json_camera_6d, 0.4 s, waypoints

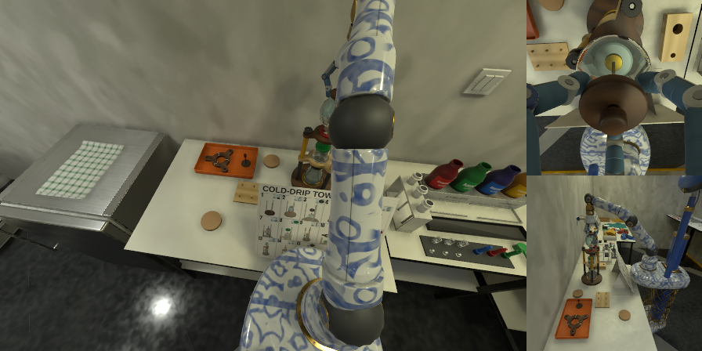R 229 -234 592, 0 60 80, 75 53 -39, 47, tips 0 -33 146, 27 16 146, -27 16 146. Base. Head 8 53. Camera 774, 0 -60 -80
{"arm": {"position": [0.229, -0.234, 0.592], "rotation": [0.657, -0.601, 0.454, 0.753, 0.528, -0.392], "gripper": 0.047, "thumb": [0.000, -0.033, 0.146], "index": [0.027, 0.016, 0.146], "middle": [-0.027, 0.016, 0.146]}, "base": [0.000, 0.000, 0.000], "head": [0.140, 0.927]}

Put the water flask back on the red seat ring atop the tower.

{"arm": {"position": [0.229, -0.229, 0.599], "rotation": [0.666, -0.593, 0.453, 0.746, 0.535, -0.396], "gripper": 0.032, "thumb": [0.000, -0.007, 0.135], "index": [-0.006, -0.002, 0.127], "middle": [0.005, -0.001, 0.128]}, "base": [0.000, -0.001, 0.000], "head": [0.139, 0.927]}
